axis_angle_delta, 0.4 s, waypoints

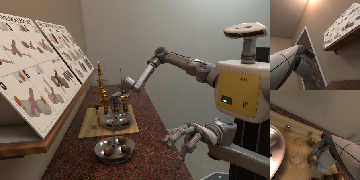R 521 -680 37, 0 0 -100, 63 -78 0, 29, tips 14 26 134, 26 69 136, 6 72 136, -11 43 71. L 722 213 237, 89 2 -46, -44 -23 -87, 104, tips 9 10 133, 25 -111 135, 7 -113 136, -11 -44 71. Base. Camera 1027 575 558, -46 -85 -27, -87 49 -5

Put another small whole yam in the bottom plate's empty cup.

right position: 0.0 0.0 0.1; gripper: 1.2; thumb: 0.1 1.1 -0.2; index: -0.1 -0.2 -0.1; middle: 0.0 -0.4 -0.2; ring: 0.0 0.1 -0.5
left position: 0.0 0.0 0.0; thumb: 0.0 0.0 0.0; index: 0.1 -0.2 -0.1; middle: 0.0 0.1 0.0; ring: 0.0 0.0 0.0
base: 0.0 0.0 0.0
